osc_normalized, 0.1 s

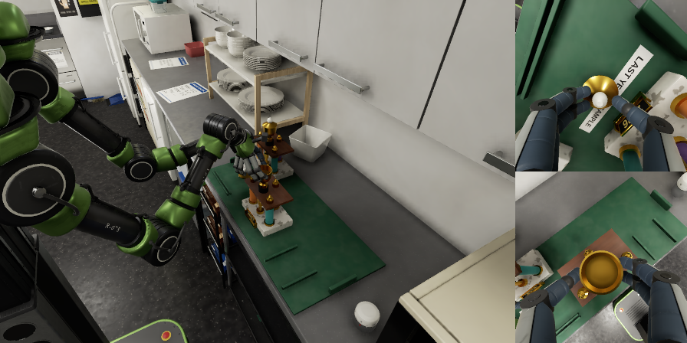R 625 3 1226, 41 -29 -87, -57 -82 1, 50, tips 0 -34 145, 12 33 147, -12 33 147. L 675 247 1046, 0 -1 -100, 89 46 0, 30, tips 0 24 145, 12 -23 146, -12 -22 146. Base. Camera 240 -701 1856, 36 70 -62, 89 -47 -1

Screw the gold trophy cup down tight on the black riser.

[0.002, 0.002, 0.003, 0.002, -0.004, -0.103, 0.44, 0.000, 0.000, 0.000, 0.000, 0.000, 0.000, 0.000, 0.000, 0.000, 0.000, 0.000, 0.000, 0.000, 0.000, 0.000, 0.52, 0.000, 0.000, 0.000, 0.000, 0.000, 0.000, 0.000, 0.000, 0.000, 0.000, 0.000, 0.000]
